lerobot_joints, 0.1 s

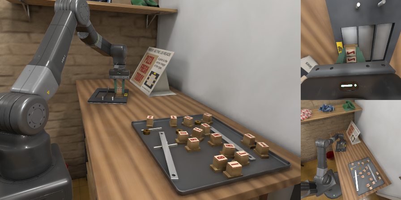R joints -45 52 58 0 71 -16, 550 398 39, 0 -1 -100, -88 48 0, 29. Torso joints 444. Base. Camera 78 -677 365, 51 80 -31, 85 -52 5
{"j1.pos": -45.1, "j2.pos": 51.5, "j3.pos": 57.9, "j4.pos": -0.4, "j5.pos": 71.1, "j6.pos": -16.0, "grip.pos": 26, "t1.pos": 443.6, "forward.pos": 0.0, "left.pos": 0.0, "turn_left.pos": 0.0}

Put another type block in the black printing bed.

{"j1.pos": -45.1, "j2.pos": 51.6, "j3.pos": 57.8, "j4.pos": -0.3, "j5.pos": 71.1, "j6.pos": -16.0, "grip.pos": 36, "t1.pos": 443.6, "forward.pos": 0.0, "left.pos": 0.0, "turn_left.pos": 0.0}
